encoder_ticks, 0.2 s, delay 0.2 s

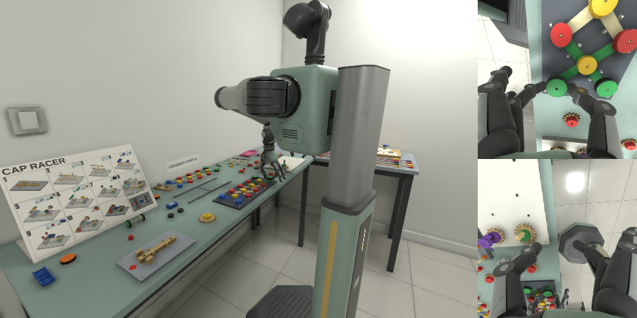R joints 114 90 -121 125 -84 -4 -67, 348 -445 112, 1 0 -100, -98 -21 -1, 51, tips 0 -35 145, 23 100 131, 0 33 147, -23 102 129. L joints 92 -17 -111 88 -67 4 28, 353 -165 43, -4 -1 -100, 98 21 -4, 31, tips 0 24 144, 23 -77 145, 0 -24 146, -23 -78 145. Torso joints 744. Base. Camera -343 751 460, 69 -67 -27, -70 -71 -1
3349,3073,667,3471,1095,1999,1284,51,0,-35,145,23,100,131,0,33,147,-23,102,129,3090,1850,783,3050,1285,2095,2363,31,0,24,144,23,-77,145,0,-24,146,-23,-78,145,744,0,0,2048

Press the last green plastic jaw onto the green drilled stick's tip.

3349,3073,667,3471,1095,1999,1284,51,0,-35,145,23,103,129,0,33,146,-23,102,130,3076,1846,770,3039,1294,2085,2356,16,0,1,135,23,-77,145,0,12,129,-23,-78,145,744,0,0,2048
